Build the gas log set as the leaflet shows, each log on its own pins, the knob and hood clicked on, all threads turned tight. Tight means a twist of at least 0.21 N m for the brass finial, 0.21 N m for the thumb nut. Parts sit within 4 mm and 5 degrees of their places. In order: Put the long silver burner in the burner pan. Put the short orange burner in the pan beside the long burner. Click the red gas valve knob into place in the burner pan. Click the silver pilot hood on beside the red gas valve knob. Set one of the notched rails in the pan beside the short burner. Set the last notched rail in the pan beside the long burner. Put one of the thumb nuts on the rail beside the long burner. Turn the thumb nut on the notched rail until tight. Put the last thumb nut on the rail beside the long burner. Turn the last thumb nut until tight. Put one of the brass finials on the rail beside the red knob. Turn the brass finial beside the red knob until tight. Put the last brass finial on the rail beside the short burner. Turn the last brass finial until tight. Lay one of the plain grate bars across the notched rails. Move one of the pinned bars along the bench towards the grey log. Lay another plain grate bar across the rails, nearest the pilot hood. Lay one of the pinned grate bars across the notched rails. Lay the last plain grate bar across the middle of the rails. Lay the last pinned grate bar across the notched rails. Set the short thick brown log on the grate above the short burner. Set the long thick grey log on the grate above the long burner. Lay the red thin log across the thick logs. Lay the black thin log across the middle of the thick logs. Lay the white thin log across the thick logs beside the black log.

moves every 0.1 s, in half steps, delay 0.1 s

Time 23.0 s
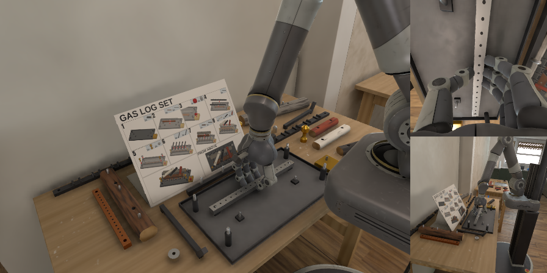C532 R529656419497600503441496580015t500480675i530519677m500518678r470517677e563495400

hold
Rt500532485i500481492m500478491r500480491
Rt500515495i500491497m500490497r500491497
Rt500499500i500501500m500501500r500501500
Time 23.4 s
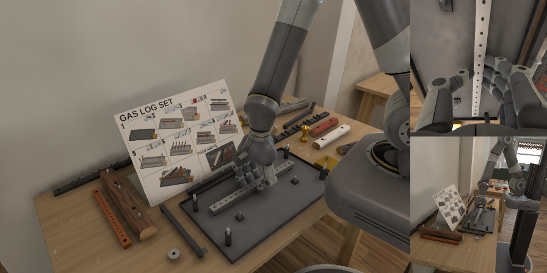C532 R529656419497600503441496580015t500479675i530519677m500518678r470517677e563495400

Rt500499500i500502500m500502500r500502500
R500500500t500498499i500503500m500503500r500503500
Rt500498500i500503500m500502500
Ri500502500m500502500r500502500
R500486500t500499500
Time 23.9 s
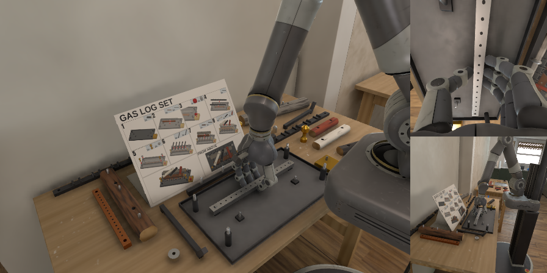C532 R529656419497600503441496580022t500476675i530522677m500521678r470521678e563495400

R500468500m500503500r500503500
R488452496499494498500t500499500i500501500
R469444493499488498500i500500501m500501500r500501500
R436454487499476498500
